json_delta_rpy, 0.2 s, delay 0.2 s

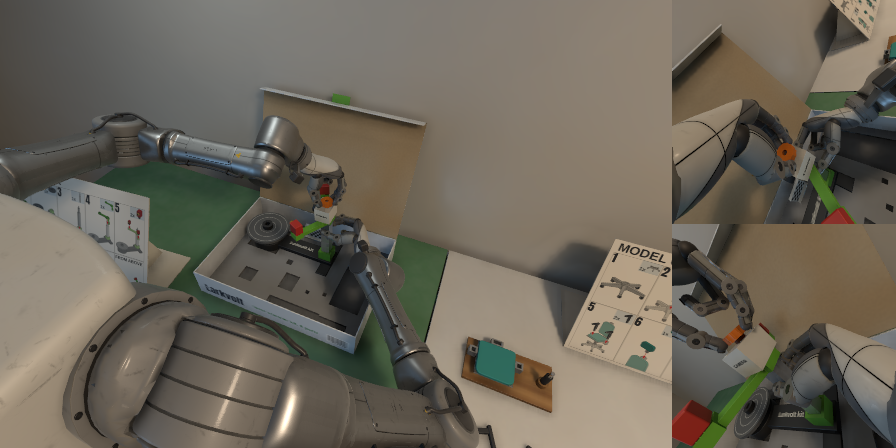R 636 -94 971, 3 97 -24, 100 -3 1, 18, tips 16 34 134, 25 68 135, 7 68 135, -11 47 60. L 634 -93 1073, 1 1 -100, -77 64 0, 24, tips 15 -31 134, 26 -70 136, 7 -72 135, -11 -44 65. Base. Camera 19 -368 1678, 65 26 -72, 39 -92 2

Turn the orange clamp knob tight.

{"right": {"grip": 0.03}, "left": {"position": {"x": 0.6, "y": 0.6, "z": -0.1}, "rotation": {"roll": 0.1, "pitch": 0.0, "yaw": -21.0}, "grip": 0.09, "thumb": {"thumb_x": 0.0, "thumb_y": 0.1, "thumb_z": -0.9}, "ring": {"ring_x": 0.0, "ring_y": -0.8, "ring_z": -1.0}}}
